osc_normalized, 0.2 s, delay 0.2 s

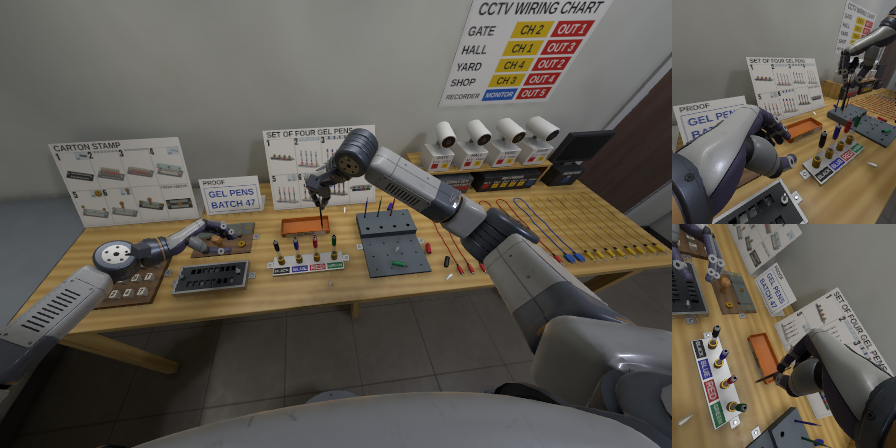R 588 -18 221, 0 0 -100, 77 63 0, 0, tips 16 37 124, 17 54 126, 6 44 70, -9 41 62, -21 40 56. L 532 241 154, 3 -73 -68, -92 25 -30, 24, tips 15 -27 124, 21 -66 126, 4 -66 126, -12 -67 122, -27 -69 109. Base. Head -7 49. Camera 128 -9 654, 66 -8 -75, -12 -99 0

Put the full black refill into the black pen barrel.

[-0.090, 0.275, 0.046, 0.000, 0.000, 0.000, 1.00, 0.000, 0.000, 0.000, 0.000, 0.000, 0.000, 0.000, 0.000, 0.000, 0.000, 0.000, 0.000, 0.000, 0.000, 0.000, 0.000, 0.000, 0.000, 0.000, 0.000, 0.000, 0.50, 0.000, 0.000, 0.000, 0.000, 0.000, 0.000, 0.000, 0.000, 0.000, 0.000, 0.000, 0.000, 0.000, 0.000, 0.000, 0.000, 0.000, 0.000, 0.000, 0.000]
